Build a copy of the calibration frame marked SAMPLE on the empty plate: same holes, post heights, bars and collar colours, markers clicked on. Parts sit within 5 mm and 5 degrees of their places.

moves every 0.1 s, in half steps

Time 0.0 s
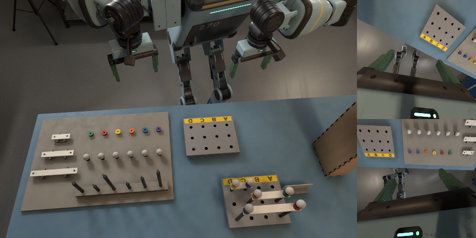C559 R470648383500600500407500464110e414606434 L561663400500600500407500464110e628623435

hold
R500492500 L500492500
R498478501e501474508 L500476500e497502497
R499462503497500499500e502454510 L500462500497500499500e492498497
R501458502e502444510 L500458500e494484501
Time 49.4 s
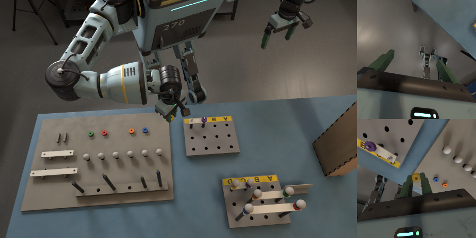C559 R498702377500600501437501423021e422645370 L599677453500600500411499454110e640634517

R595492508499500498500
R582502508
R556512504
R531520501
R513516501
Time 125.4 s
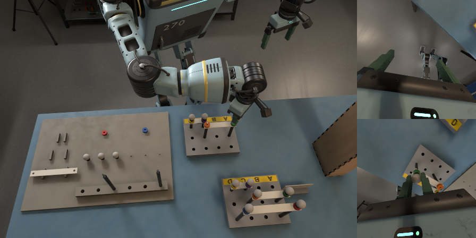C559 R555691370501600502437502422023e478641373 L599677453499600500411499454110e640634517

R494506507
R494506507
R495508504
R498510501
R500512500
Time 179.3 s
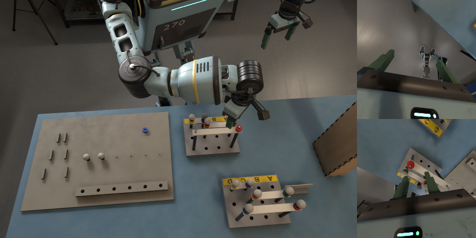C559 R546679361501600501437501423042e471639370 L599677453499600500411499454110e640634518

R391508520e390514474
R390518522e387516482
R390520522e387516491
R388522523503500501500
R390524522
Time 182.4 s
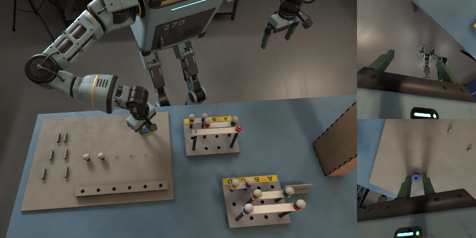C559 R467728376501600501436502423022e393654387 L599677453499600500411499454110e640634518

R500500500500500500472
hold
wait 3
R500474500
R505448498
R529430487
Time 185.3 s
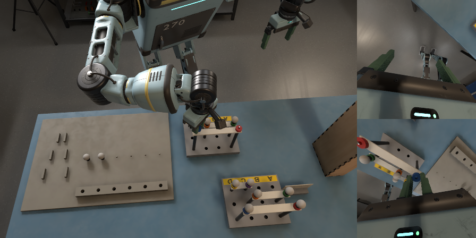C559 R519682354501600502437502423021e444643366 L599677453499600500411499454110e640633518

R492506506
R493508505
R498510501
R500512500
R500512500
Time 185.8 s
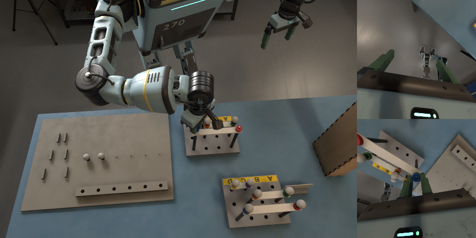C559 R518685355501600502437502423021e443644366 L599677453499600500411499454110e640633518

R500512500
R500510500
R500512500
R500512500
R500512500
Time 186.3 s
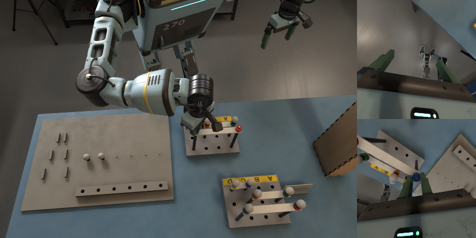C559 R517688355501600502437502423021e443646367 L599677453499600500411499454110e640633518

R500510500
R500508500
R500504500
hold
hold
R500500500
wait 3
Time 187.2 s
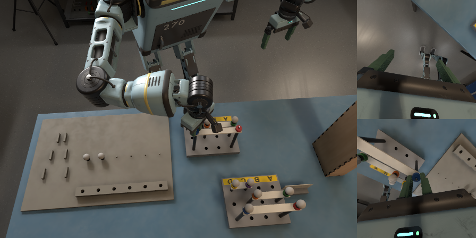C559 R517689355501600502437502423021e442646367 L599677453499600500411499454110e640634518

R500500500500500500512
hold
hold
hold
R500492500
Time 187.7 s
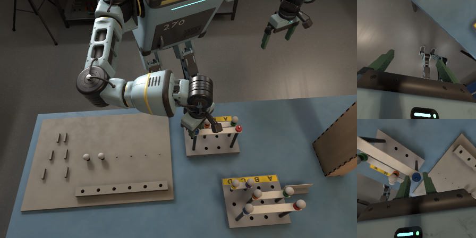C559 R517689355501600502437502423033e442646367 L599677453499600500411499454110e640633518

R500470500
R490454498500500500512
R456462493
R421482489
R400508487
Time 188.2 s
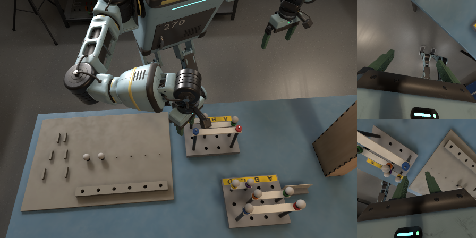C559 R509681354501600501437502423045e435643367 L599677453499600500411499454110e640633518

R394530488
R396542487e403510528
R398544488e403504534
R398546488e408502539
R397548489
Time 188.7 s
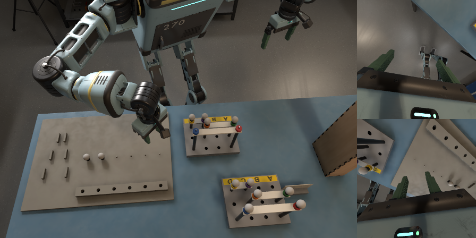C559 R478693351501600501437502423045e408645375 L599677453499600500411499454110e640634518

R397546489
R398546488
R398548488503500501500
R398548488
R398546488
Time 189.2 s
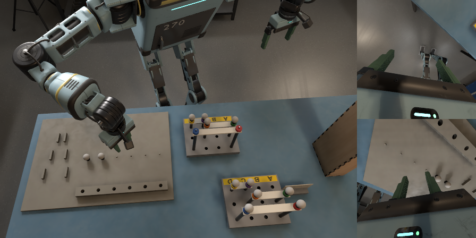C559 R451706348501600502437502423045e389644389 L599677453499600500411499454110e640634518

R401546489
R412542489
R426534491
R445526494
R463518496
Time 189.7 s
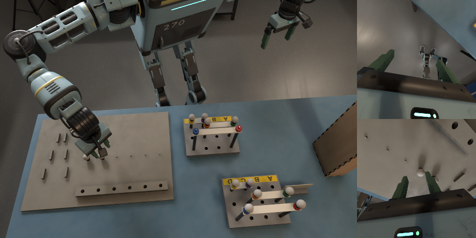C559 R431715346501600502437502423045e380641398 L599677453499600500411499454110e640634518

R483508497
hold
hold
hold
hold
R497516497
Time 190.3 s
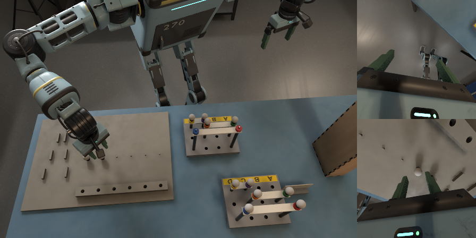C559 R429716345501600502437502423045e379641399 L599677453499600500411499454110e640634518

R494530492
R495538493
R498534496
R501526502
R500514500
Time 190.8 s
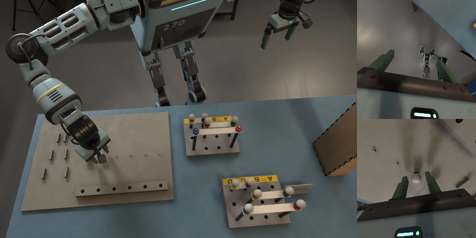C559 R429724344501600502436502423045e381644397 L599677453499600500411499454110e640634518

R500506500
hold
hold
R500500500500500500460
R498500501500500500460
R498500501500500500460
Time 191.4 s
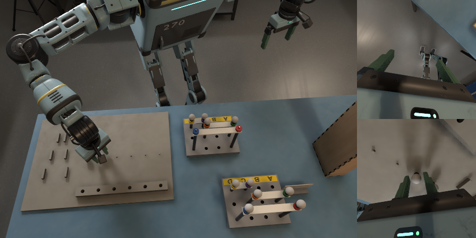C559 R429725344501600502436502423035e381644397 L599677453499600500411499454110e640634518

R500500500500500500472
hold
hold
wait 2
R500474500
R506448499
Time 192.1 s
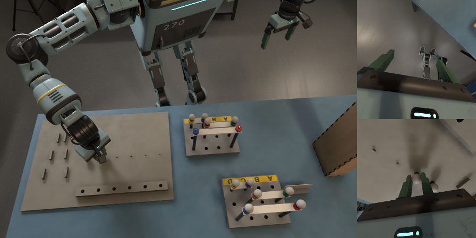C559 R429723344501600502437502423023e380643398 L599677453499600500411499454110e640634518

R534434503
R567436508
R589440509e530502465
R596446510500500500500
R598448509
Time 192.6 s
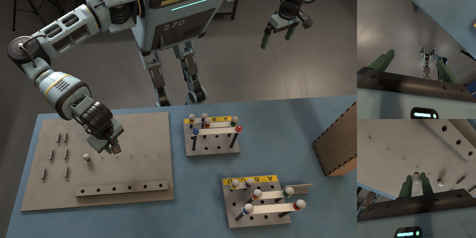C559 R444708346501600502437502423023e386643392 L599677453499600500411499454110e640634517

R599454511
R601454510
R602456512
R602456512
R602458512
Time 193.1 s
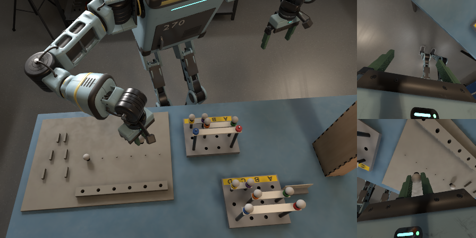C559 R473694349501600502437502423023e403646378 L599677453499600500411499454110e640634517

R601458510e584494458
R603458511e586488462
R602458512
R602462512498500501500
R603460511497500499500
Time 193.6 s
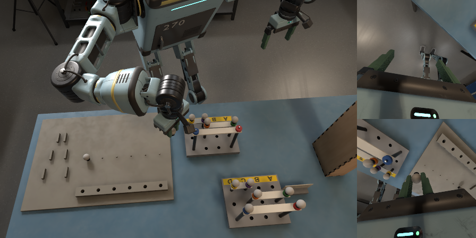C559 R500683352500600502437502423023e427644368 L599677453499600500411499454110e640634517

R603462511e600468484
R603464511e594456491
R603466511e598462498
R604470513e601474506
R606474512
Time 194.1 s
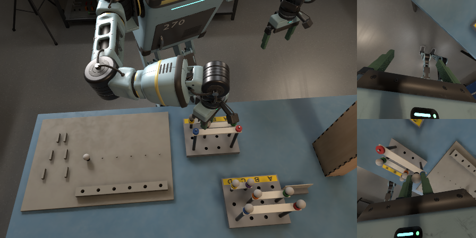C559 R526674354501600502437502423023e455635366 L599677453499600500411499454110e640633518

R608484511
R606492512497500499500
R590514511
R571530508
R543540503
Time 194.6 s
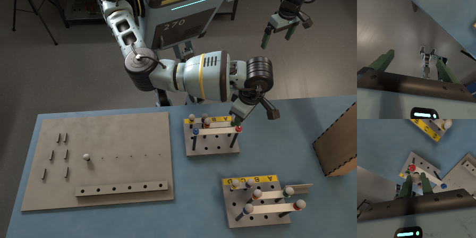C559 R554674357500600502437502423023e480633373 L599677453499600500411499454110e640633518

R518536501
R504524498
hold
hold
hold
R499502503
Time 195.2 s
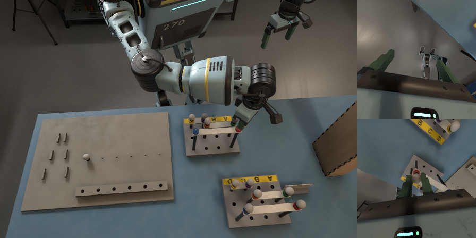C559 R556679357501600501437502423023e482636374 L599677453499600500411499454110e640633518

R496504506
R494506507
R492506508
R494506507e489498496
R498508505
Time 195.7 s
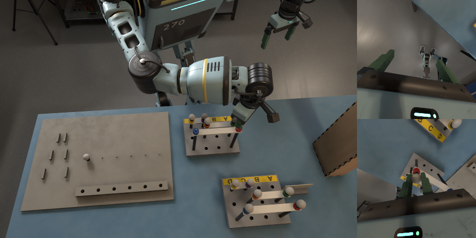C559 R555681359501600501437502423023e480637373 L599677453499600500411499454110e640633518

R500510500
R500514500
R500512500
R500512500
R500510500
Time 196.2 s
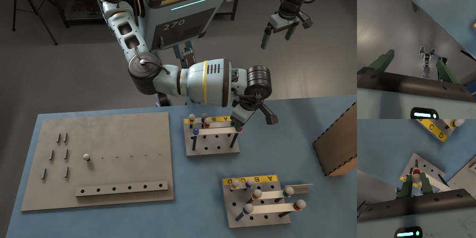C559 R555684359501600501437502423023e480638373 L599677453499600500411499454110e640633518

hold
hold
R499508498
R499514498
R500518500
R500522500
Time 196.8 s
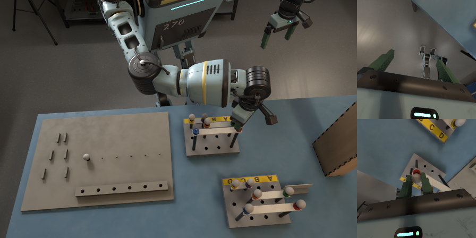C559 R555684359501600501437502423023e480638373 L598677453499600500411499454110e640633518

hold
R497518499
R497506499
R499496498
R499494498
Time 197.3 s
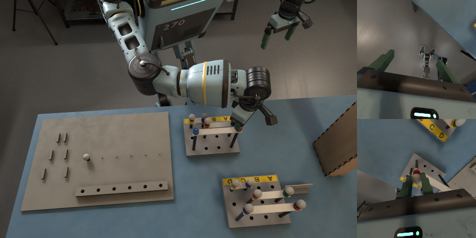C559 R555684359501600502437502423023e480639373 L599677453499600500411499454110e640634518

hold
R498496501
hold
hold
hold
R500504500
